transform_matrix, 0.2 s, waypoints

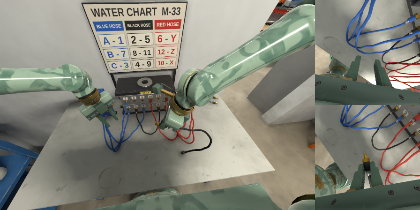R 346 -57 227, 13 33 -93, 92 -39 -1, 14. L 412 161 189, -15 -26 -95, 67 -73 9, 32. Base. Camera 135 -10 579, 66 -8 -75, -12 -99 0
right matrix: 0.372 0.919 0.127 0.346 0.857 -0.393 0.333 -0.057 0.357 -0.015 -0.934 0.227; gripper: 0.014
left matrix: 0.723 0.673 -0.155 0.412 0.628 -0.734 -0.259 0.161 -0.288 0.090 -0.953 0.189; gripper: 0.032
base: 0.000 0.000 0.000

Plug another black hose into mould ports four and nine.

right matrix: 0.659 0.729 0.185 0.378 0.694 -0.685 0.224 -0.064 0.290 -0.019 -0.957 0.275; gripper: 0.000
left matrix: 0.654 0.734 -0.183 0.390 0.648 -0.668 -0.365 0.141 -0.390 0.120 -0.913 0.173
